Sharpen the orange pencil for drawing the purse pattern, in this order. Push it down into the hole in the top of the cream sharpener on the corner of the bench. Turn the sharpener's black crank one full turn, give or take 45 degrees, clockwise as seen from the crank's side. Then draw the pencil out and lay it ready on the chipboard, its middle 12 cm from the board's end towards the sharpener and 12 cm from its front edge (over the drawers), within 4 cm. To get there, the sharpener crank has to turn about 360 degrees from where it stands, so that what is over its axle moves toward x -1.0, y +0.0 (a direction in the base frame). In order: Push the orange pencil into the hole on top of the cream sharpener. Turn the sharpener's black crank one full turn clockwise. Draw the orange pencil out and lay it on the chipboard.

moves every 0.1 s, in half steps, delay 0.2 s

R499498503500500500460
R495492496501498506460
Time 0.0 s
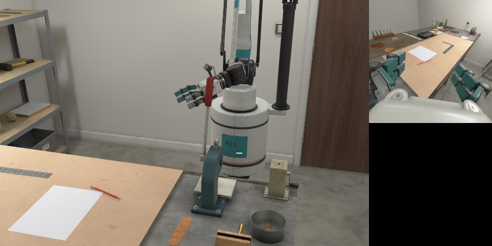C524 R495632602412529463467516593120e564528694

R488482484502496515460
R471472471502490522460
R451466462499482529460
R437466461499470529460
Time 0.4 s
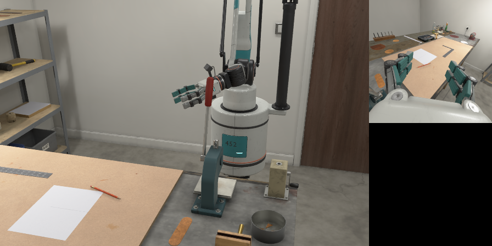C524 R493629599411523461463512592083e564528690

R427470464500460528460
R429478471502454527460
R436488475506450522480
R444500477511450519500
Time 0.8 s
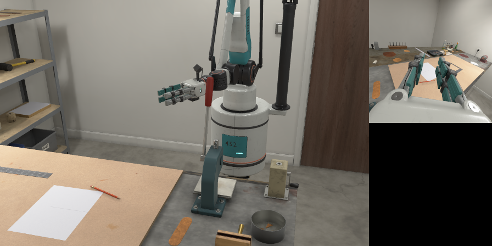C524 R477622588423503436436501577025e554530679

R451512480514450515500
R450526479518450510500
R446534481523450507500
R443544483526452505500
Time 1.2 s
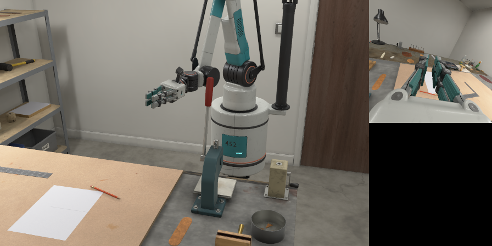C524 R466625582452503412413485547017e540533676

R441550487527454502500
R438556490529454501500
R438560493532456502500
R438564493534458503500
